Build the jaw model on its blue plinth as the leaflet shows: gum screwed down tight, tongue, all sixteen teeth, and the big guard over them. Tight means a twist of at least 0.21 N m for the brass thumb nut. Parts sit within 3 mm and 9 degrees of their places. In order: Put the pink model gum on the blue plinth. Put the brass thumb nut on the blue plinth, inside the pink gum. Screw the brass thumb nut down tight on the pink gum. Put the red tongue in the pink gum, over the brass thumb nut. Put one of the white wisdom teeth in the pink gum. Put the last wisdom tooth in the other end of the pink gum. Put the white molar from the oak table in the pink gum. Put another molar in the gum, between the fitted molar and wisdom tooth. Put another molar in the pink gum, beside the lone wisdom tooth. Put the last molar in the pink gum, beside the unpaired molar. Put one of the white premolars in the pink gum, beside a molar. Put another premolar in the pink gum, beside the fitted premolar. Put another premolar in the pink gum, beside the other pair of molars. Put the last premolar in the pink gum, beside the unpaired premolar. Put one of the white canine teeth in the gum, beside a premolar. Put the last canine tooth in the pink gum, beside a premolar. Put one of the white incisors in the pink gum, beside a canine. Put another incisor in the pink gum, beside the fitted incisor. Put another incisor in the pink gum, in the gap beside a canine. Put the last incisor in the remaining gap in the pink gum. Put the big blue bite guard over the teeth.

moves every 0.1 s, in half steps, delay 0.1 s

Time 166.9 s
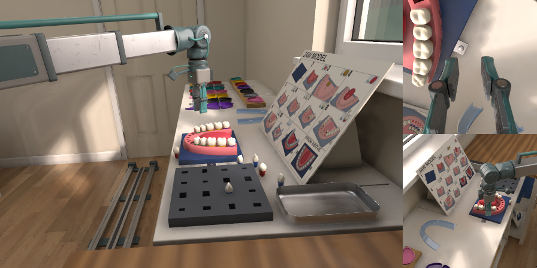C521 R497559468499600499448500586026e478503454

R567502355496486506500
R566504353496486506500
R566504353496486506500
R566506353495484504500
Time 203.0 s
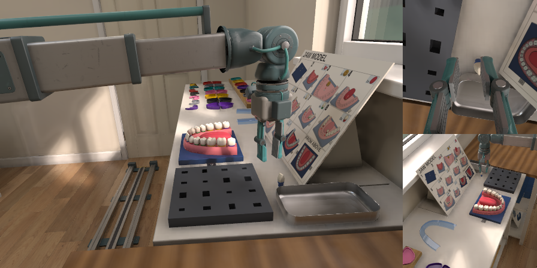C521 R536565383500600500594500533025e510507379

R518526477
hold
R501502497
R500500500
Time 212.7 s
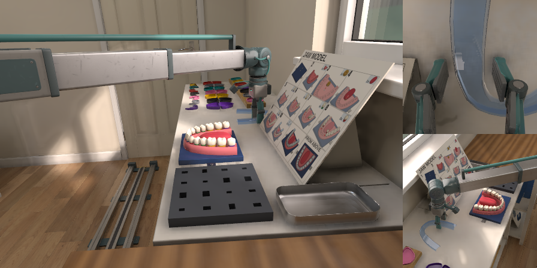C521 R550579495500600500488500599052e531521480

R500500500500500500460
hold
R500500500500500500460
R500500500500500500466
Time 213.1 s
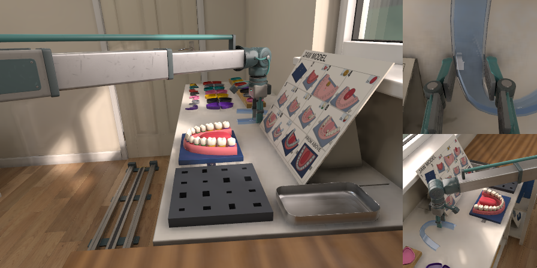C521 R550579496500600500488500599034e531521480

hold
hold
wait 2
R501472496498496501500
R501444489498486501500
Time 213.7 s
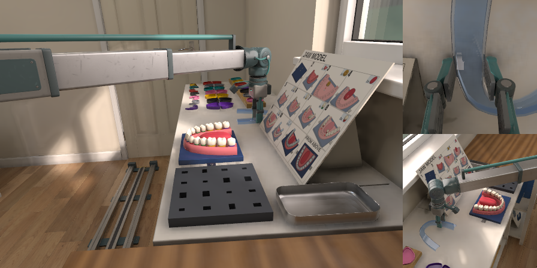C521 R550579495500600500488500599033e531521480

R500418473500462500500
R499412456500438500500
R498426446500422500500
R496442447500416500500
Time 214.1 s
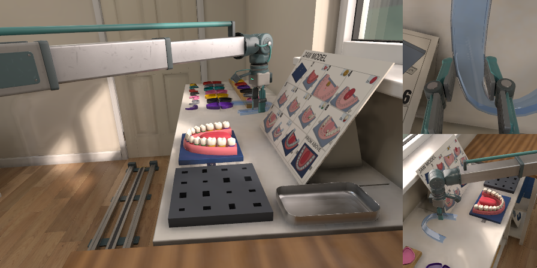C521 R551566490500600500464500593033e531511477

R494458454500412500500
R493466458500412500500
R488474464500412500500
R485480467498412501500
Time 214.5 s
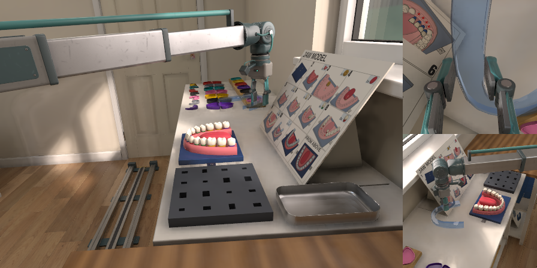C521 R549559482500600500422500562033e529503468

R478484471498412501500
R475486474499412498500
R469488476500414500500
R464490478500414500500
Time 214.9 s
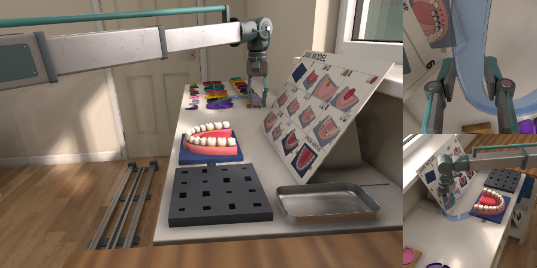C521 R546556478501600500402501521033e526500464

R458492480498414501500
R452496480500412500500
R445498480500412500500
R440500477500412500500
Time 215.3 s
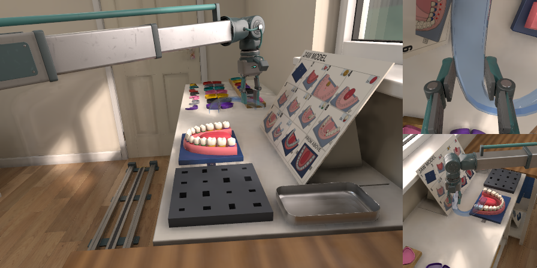C521 R538555474501600500407501463033e519499460

R434500477498414501500
R431502474498414501500
R425506469498414501500
R421508464498414501500
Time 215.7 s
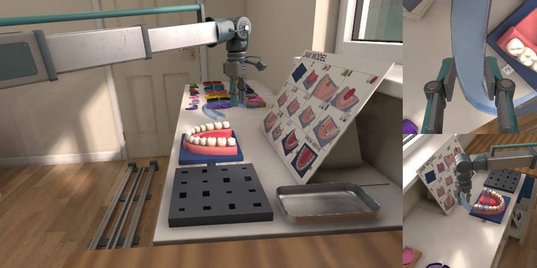C521 R527555469501600500438500422033e508499455

R416512460498414501500
R413514457498414501500
R411520451498414501500
R415524450498418501500
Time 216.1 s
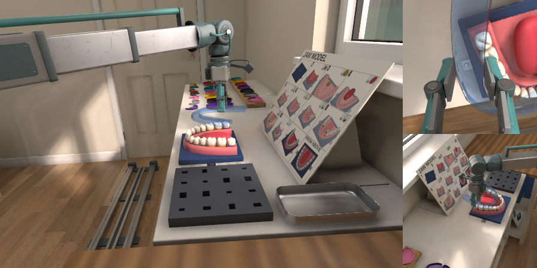C521 R512557462501600499485500401033e494501449

R431530455500434500500
R452532467500452500500
R475524481500474500500
hold
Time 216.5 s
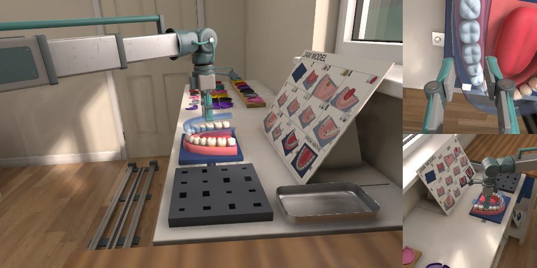C521 R501562455502600500522499403033e481505440

R497502499
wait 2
R500502500498498501500
R499508498499494503500
R499512498501492504500
